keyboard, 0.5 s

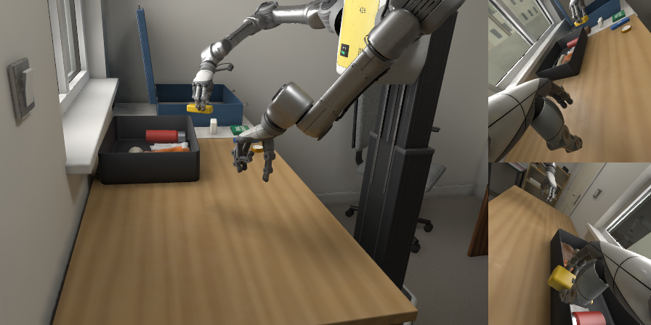R -144 374 1564, -4 99 -14, -27 -14 -95, 35, tips 14 25 134, 26 76 135, 7 76 135, -11 47 60. L 46 399 972, 0 100 0, 74 0 -67, 69, tips 12 -8 134, 26 -93 135, 7 -94 136, -11 -44 71. Base. Camera 551, 2 36 93, 100 -5 0

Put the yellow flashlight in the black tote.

R> a54 r1 s2 e14 x14
